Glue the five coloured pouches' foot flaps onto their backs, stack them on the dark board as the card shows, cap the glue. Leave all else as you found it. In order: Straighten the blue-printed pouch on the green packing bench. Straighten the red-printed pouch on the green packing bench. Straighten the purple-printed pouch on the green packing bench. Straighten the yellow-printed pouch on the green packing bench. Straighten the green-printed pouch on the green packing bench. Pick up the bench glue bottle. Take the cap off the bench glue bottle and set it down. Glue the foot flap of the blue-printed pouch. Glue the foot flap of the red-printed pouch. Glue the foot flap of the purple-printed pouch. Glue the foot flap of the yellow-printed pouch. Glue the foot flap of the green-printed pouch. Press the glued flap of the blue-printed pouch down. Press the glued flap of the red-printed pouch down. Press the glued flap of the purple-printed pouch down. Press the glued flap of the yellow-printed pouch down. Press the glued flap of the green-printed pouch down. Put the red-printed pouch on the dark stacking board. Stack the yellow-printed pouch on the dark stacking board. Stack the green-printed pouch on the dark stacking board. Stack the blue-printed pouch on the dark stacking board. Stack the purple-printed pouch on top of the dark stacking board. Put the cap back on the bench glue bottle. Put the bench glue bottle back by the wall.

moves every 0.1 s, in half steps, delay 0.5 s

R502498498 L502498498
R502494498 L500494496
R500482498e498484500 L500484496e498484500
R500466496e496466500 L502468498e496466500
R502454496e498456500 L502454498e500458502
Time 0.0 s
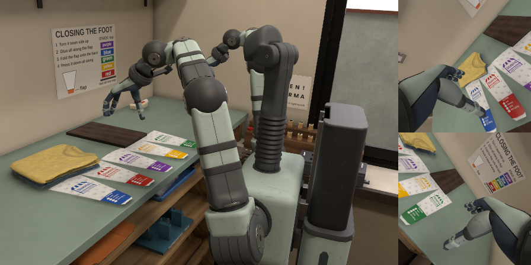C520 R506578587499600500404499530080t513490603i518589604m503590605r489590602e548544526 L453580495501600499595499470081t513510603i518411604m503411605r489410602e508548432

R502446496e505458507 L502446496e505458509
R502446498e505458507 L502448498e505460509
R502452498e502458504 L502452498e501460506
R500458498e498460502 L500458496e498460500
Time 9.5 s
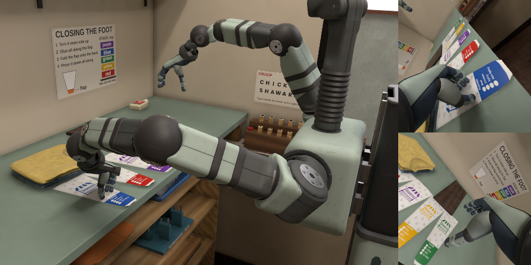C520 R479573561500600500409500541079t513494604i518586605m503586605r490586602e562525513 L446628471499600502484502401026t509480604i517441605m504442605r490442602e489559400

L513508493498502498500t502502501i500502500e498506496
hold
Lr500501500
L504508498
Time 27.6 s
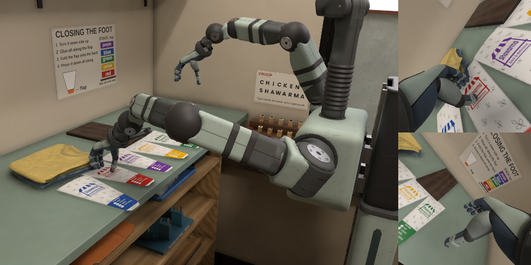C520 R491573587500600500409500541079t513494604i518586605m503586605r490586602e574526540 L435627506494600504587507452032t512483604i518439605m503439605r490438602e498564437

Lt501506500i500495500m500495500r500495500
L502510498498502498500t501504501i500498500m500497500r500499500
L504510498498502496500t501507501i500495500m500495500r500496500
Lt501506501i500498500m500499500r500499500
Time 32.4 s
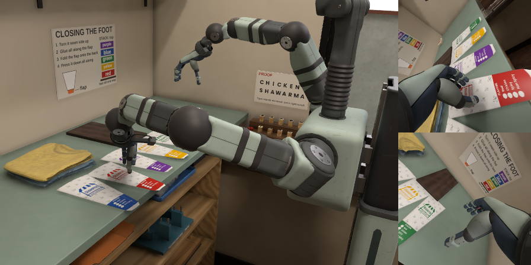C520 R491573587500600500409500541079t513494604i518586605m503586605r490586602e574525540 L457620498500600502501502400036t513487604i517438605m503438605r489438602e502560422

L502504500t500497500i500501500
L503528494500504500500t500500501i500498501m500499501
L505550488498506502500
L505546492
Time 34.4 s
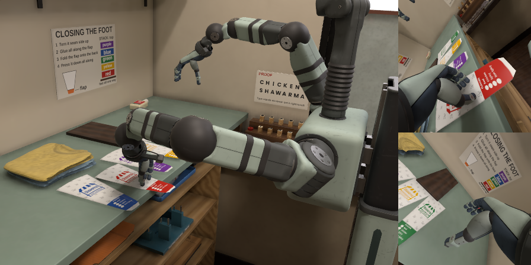C520 R491573587500600500409500541079t513494604i518586605m503586605r490586602e574526540 L468628492499600502484502401025t512479604i518441605m503442605r489441602e504563414

L525494470537494495500r500495500
L525500472537494495500
L525502472537494495500m500499500
L525502470537494495500
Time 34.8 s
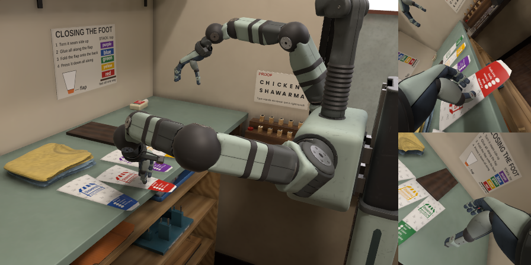C520 R491573587500600500409500541079t513494604i518586605m503586605r490586602e574526540 L469625489502599513485513402020t513476604i517443605m504443605r489446602e506565408

L523504474536496497500
L518510480536498497500i500501500
L513516487534498497500
L511518491536498497500m500501500r500501500
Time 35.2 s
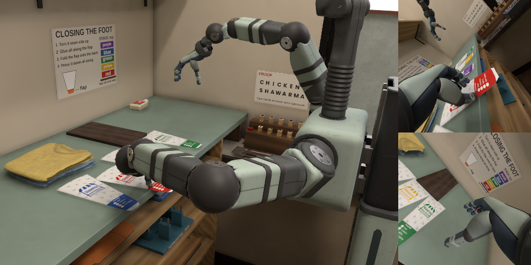C520 R491573587500600500409500541079t513494604i518586605m503586605r490586602e574526540 L474623483504592540490540409026t513479605i517441606m503442606r489441602e514576392

L509520495536500497500
L506524497536500497500
L508522503534500499500
L513518513530500499500
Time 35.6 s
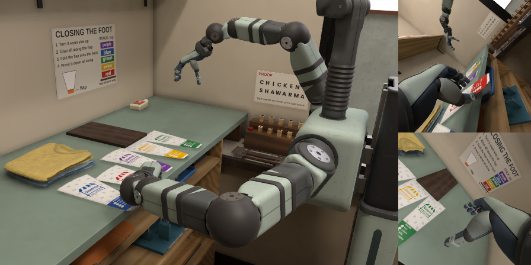C520 R491573587500600500409500541079t513494604i518586605m503586605r490586602e574526540 L478624479504577563494563423026t513480605i517442606m503441606r489441602e523586383

L516512524520500500500
L517504532510500501500
L514498525
hold
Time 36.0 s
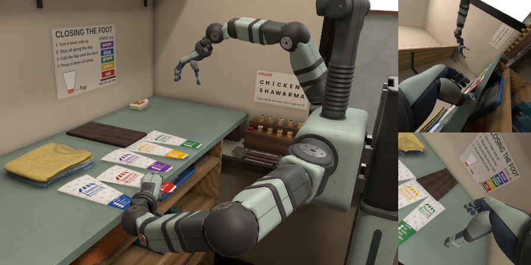C520 R491573587500600500409500541079t513494604i518586605m503586605r490586602e574526540 L479629478505558581496582442025t513480605i517442606m503442605r489442602e522591383

hold
Lt500499500i500502500m500501500r500501500
Lt500495500i500506500m500505500r500504500
Li500507500m500506500r500505500
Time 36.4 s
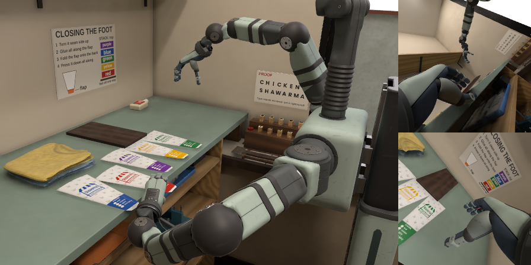C520 R491573587500600500409500541079t513494604i518586605m503586605r490586602e574526540 L482631483506547588497588453025t513480605i517442606m503442605r489442602e517595388

Lt500495500i500507500m500506500r500505500
Lt500495500i500506500m500506500r500505500
Lt500495500m500505500r500505500
Lt500495500r500505500
Lt500497499i500504499m500502499r500505500
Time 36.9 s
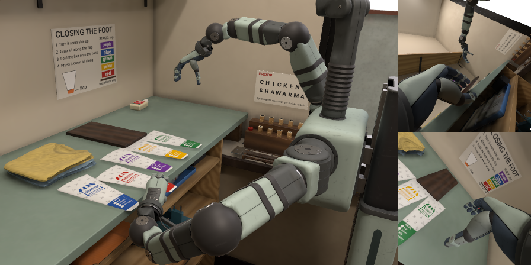C520 R491573587500600500409500541079t513494604i518586605m503586605r490586602e574526540 L483631484506547588497588453022t513479605i517444606m503443606r490443602e516595389

Lt500499500i500502500r500505500
Lt500499500i500500499r500500499
Lt500499500i500499500r500499500
Lr500498500
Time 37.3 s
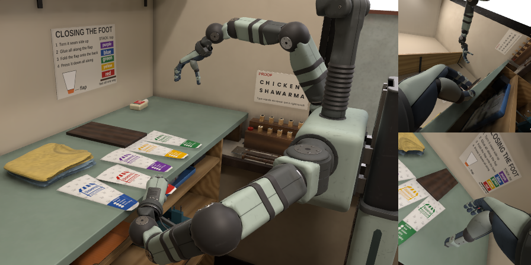C520 R491573587500600500409500541079t513494604i518586605m503586605r490586602e574526540 L483631484506547588497588453008t513472605i517452606m503451606r489449602e516595389

hold
L502496502
L502468502491500507500
L504428504482498516500
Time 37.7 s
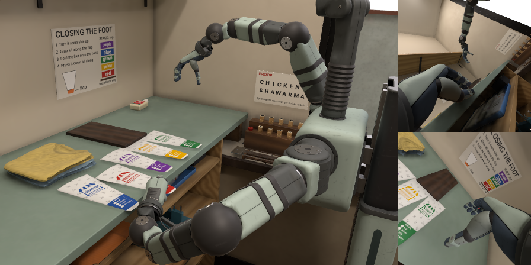C520 R491573587500600500409500541079t513494604i518586605m503586605r490586602e574526540 L483631484506547588497588453003t513469605i517454605m504453605r489454602e516595389

L506420503474498522500
L508440503470498523500
L506458503470498521500
L504470504470498519500
L504476504468498519500
L506478505468498519500
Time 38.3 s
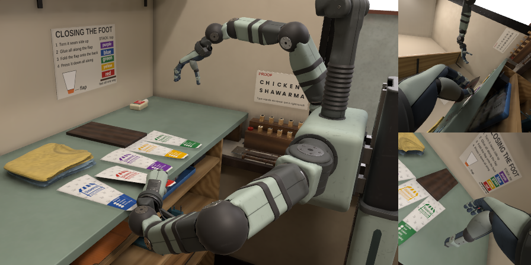C520 R491573587500600500409500541079t513494604i518586605m503586605r490586602e574526540 L482624484502553585492585448003t513469604i517453606m504453605r489453602e520591385

L508480505468498519500
L506484505468498519500
L506486505468498519500
L505486507468498517500e478472520
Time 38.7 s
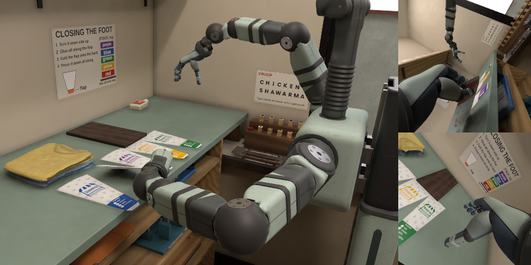C520 R491573587500600500409500541079t513494604i518586605m503586605r490586602e574526540 L483614484491569572480569431003t513469604i517453606m504453605r489453602e526587380

L505488507468496517500e478466524
L505492507468496517500e477460530
L506492505466498519500
L506494505466498517500
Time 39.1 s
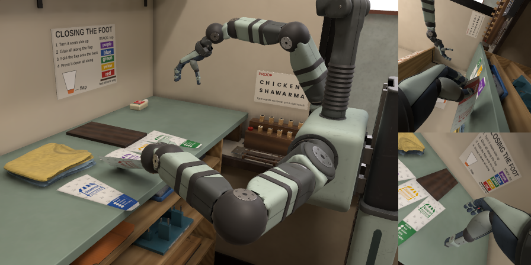C520 R491573587500600500409500541079t513494604i518586605m503586605r490586602e574526540 L483611485479582553473547416003t513469604i517453606m504453605r489453602e525583382

L505494507468498517500
L505498507468498515500
L505500507466496515500
L505502507466496515500
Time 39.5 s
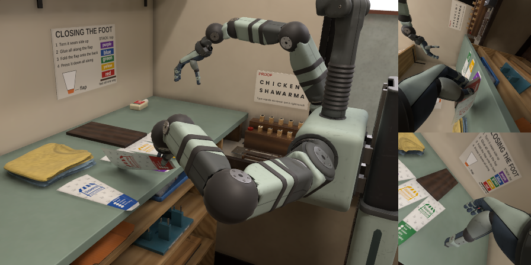C520 R491573587500600500409500541079t513494604i518586605m503586605r490586602e574526540 L483609485467589532470522407003t513469604i517453606m504453605r489453602e520575386

L505504507466498515500
L505506507466498515500
L505508507466496515500
L503508506466496515500
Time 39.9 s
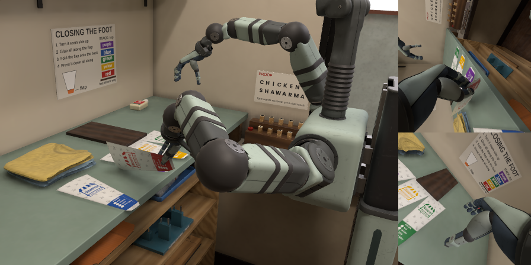C520 R491573587500600500409500541079t513494604i518586605m503586605r490586602e574526540 L483609485455589510470495405003t513469604i517453606m504453605r489453602e516564394

L503510506467496513500
L506514505467496513500
L506518505467498513500e506460587
L503520506465498513500e515458594
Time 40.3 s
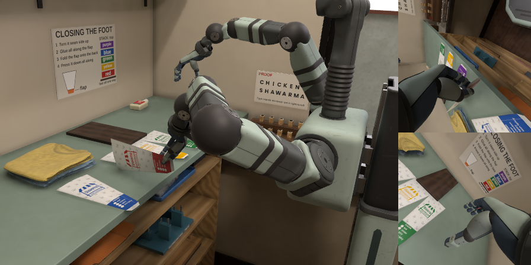C520 R491573587500600500409500541079t513494604i518586605m503586605r490586602e574526540 L483610485445583487474468409003t513469604i517453606m504453605r489453602e514553406

L503526506465498513500e519464602
L506534505467498511500e520476604
L504554504467498509500e514496614
L502578502465498507500t500501501i500499500m500499501r500499500e499524620
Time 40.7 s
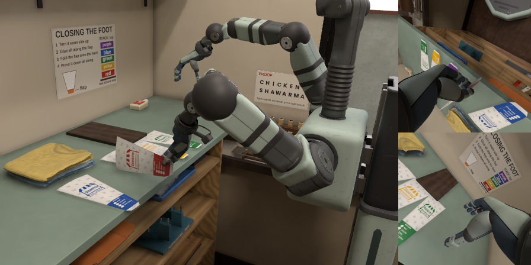C520 R491573587500600500409500541079t513494604i518586605m503586605r490586602e574526540 L483612486438570466481444419003t513469604i517453606m504453605r489453602e513543423

L502566502476498504500t500503501i500497500m500497501r500497500
L502532500t500501500i500499500m500499500r500499500
L502506498t500503500i500496500m500496500r500496500
L502502496t500500499i500499500m500501500r500501500
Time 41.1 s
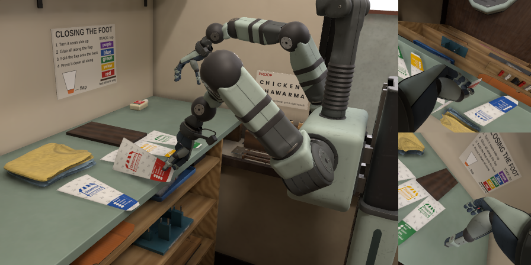C520 R491573587500600500409500541079t513494604i518586605m503586605r490586602e574525540 L484617486433553448488424437003t513469604i517453606m504453605r489453602e517535444

L502504496500500500500t500502500i500497500m500497500r500497500
L500504498t500501500i500499500m500500499r501500500
L500504500t500504500i500497500m500496500r500496500
Lt500506500i500494500m500494500r500494500
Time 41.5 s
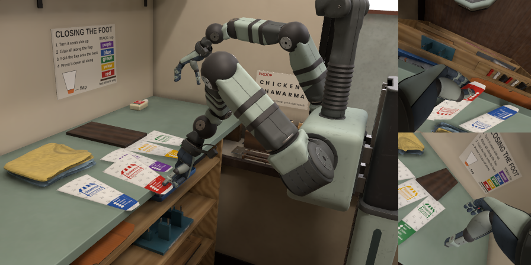C520 R491573588500600500409500541079t513494604i518586605m503586605r490586602e574526540 L484629487432541439492413451007t513470605i517452606m503451605r489451602e517539462

L502502498t500508500i500493500m500492501r500492500
L502500498m500494500
Lt500503500i500497500m500497500r500497500
hold
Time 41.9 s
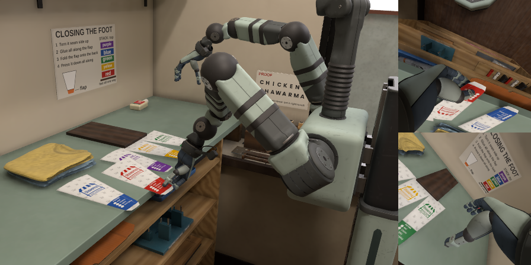C520 R491573587500600500409500541079t513494604i518586605m503586605r490586602e574526540 L484630486432541439492413451010t513472605i517449605m503449605r490449602e516540462

L502498500
L520496526
L543490560
L539464558502500498500
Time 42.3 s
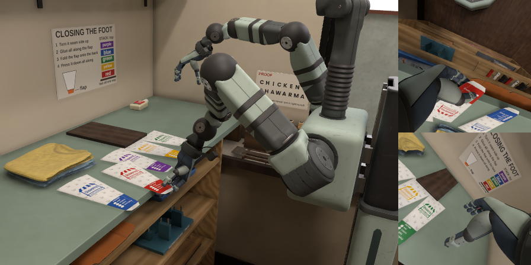C520 R491573587500600500409500541079t513494604i518586605m503586605r490586602e574525540 L484631486432541439492413451024t512479605i517443605m503442605r490441602e516540462

L515432530509498495500
L492432503517494488500e498474440
L479458492526490480500
L473482491528490479500
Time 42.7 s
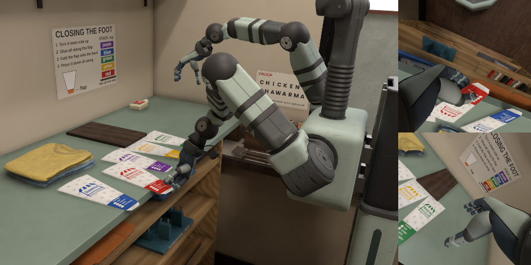C520 R491573587500600500409500541079t513494604i518586605m503586605r490586602e574525540 L486630490432541439492413451026t512480605i517441605m503441605r490441602e517540464

L473492491530490479500
L475496492530490479500
L475496492528490479500
L473498491528490477500
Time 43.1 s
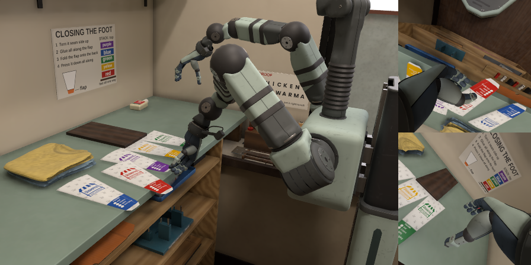C520 R491573588499600500409499541079t513494604i518586605m503586605r490586602e574525540 L489619496437551441488418443026t512480605i517441605m503441605r490441602e521535462

L473500489530490477500
L473500489530490479500
L475498492530490479500
L475500492530490479500
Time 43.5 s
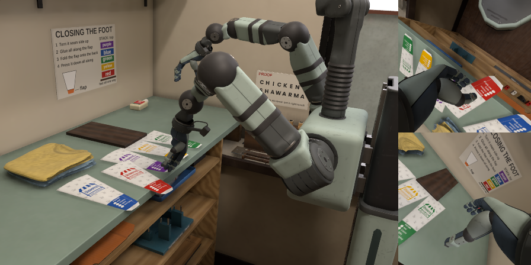C520 R491573588500600500409500541079t513494604i518586605m503586605r490586602e574525540 L483618495452572450480436426026t512480605i517441605m503441605r490441602e515537446

L475500492530490479500
L475500492528490479500
L473500491528490479500
L473502489530490479500e485550464
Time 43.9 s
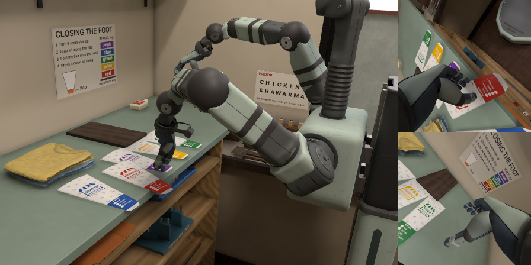C520 R491573587500600500409500541079t513494604i518586605m503586605r490586602e574525540 L477619494469588465478458412026t512480605i517441605m503441605r490441602e510543432

L475502490530490479500
L483500492522492484500
hold
hold
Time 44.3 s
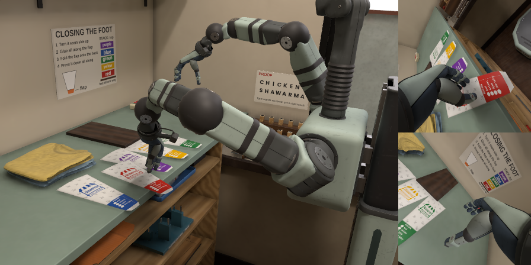C520 R491573587500600500409500541079t513494604i518586605m503586605r490586602e574525540 L472619493486598484480481404026t512480605i517441605m503441605r490441602e507551422

hold
hold
L503514506500514500500
L505528514500528500500
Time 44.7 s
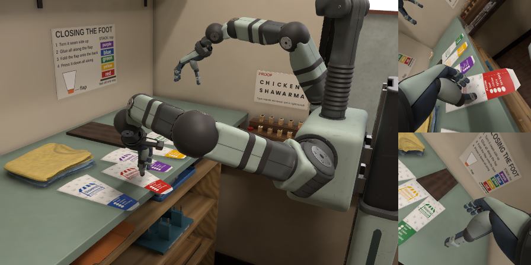C520 R491573587500600500409500541079t513494604i518586605m503586605r490586602e574526540 L467620491500600502485502401026t512480605i517441605m503441605r490441602e505560415

L504534516498532500500
L505534514500530500500
L503528508500518500500
L502520502
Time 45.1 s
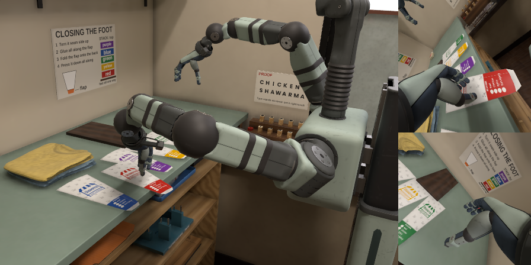C520 R491573587500600500409500541079t513494604i518586605m503586605r490586602e574526540 L468620492500600502484502401026t512480605i517441605m503441605r490441602e505561414

L494510501500492502500
L484508501500480500500
L478508502500476500500
L478508502500476500500
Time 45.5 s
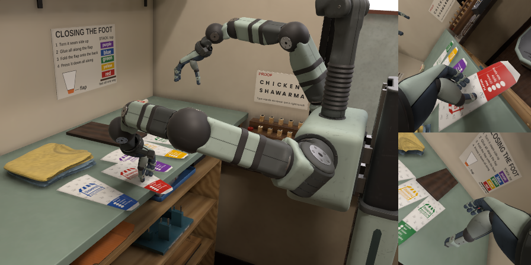C520 R491573587500600500409500541079t513494604i518586605m503586605r490586602e574526540 L468628495501600501462502407026t512480605i517441605m503441605r490441602e502562422

L478508500500476500500t496502500
L478508500500476500500
L476508500500476500500
L478506500500478500500t496502500
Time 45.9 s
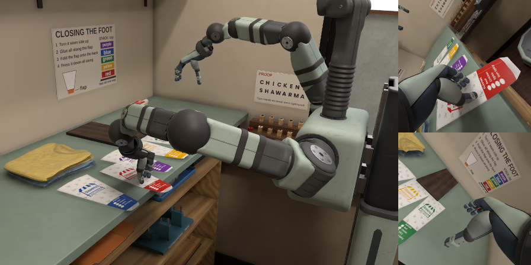C520 R491573587499600500409499541079t513494604i518586605m503586605r490586602e574526540 L466628495500600501470501405025t515479604i517441605m503441605r490441602e501563423

L486500499500486500500t496502500
L496490498
L502462498502510500500
L504440500502520500500t501500501
